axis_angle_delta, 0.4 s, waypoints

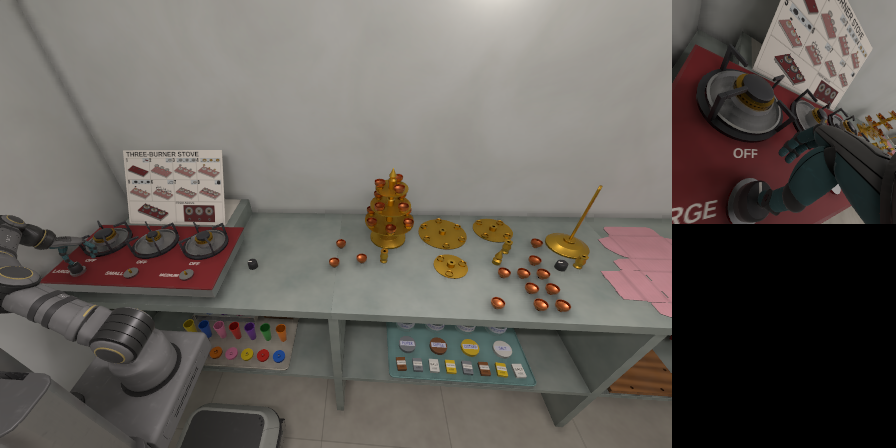R 374 410 983, -4 6 -100, 74 -67 -7, 48, tips 12 9 104, 18 69 105, 4 69 105. Base. Camera -296 -562 1678, 78 9 -61, 8 -100 -4

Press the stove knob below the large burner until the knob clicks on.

position: -0.1 0.0 -1.5; gripper: 4.8; thumb: 0.0 0.0 0.0; index: 0.0 0.0 0.0; middle: 0.0 0.0 0.0
